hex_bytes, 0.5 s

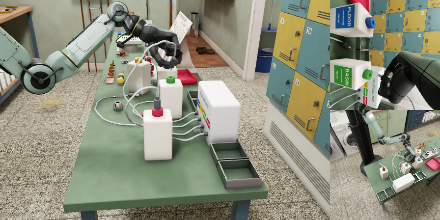R 33 311 982, 45 64 -62, 81 0 59, 4, tips 24 39 129, 24 70 130, 8 55 75, -14 52 66. Camera 516, 0 45 90, 100 0 0

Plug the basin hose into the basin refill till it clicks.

8247FE81981973A7E4FFF800800800800800800800800800800800800
